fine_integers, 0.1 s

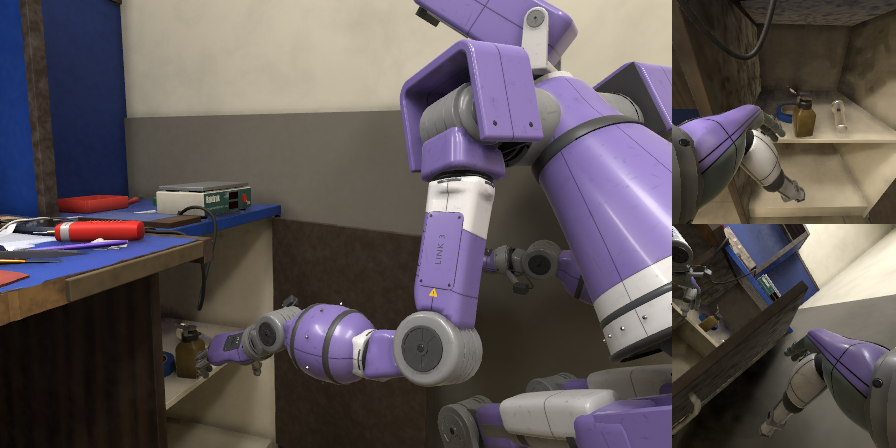R 404 -5 209, 67 22 -71, 51 56 65, 96, tips 15 -12 123, 21 106 124, 4 106 125, -13 107 122. L 484 446 64, 57 -19 -80, -49 -86 -15, 81, tips 15 1 125, 21 -95 125, 4 -95 125, -12 -96 122. Camera -426 656 492, 89 -43 -15, -44 -90 0
40431,-459,20936,10422,22530,6965,9600,1497,-1208,12305,2110,10571,12422,397,10637,12530,-1252,10675,12160,48448,44590,6413,28416,-8302,9878,8099,1502,125,12473,2101,-9486,12532,404,-9463,12531,-1247,-9573,12157

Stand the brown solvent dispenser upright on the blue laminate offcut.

40442,-448,20853,10426,22539,6956,9600,1492,-1200,12307,2112,10562,12425,393,10631,12533,-1256,10666,12164,52128,46944,6277,27580,-7292,11126,8092,1507,55,12494,2101,-9459,12589,406,-9416,12531,-1251,-9591,12163
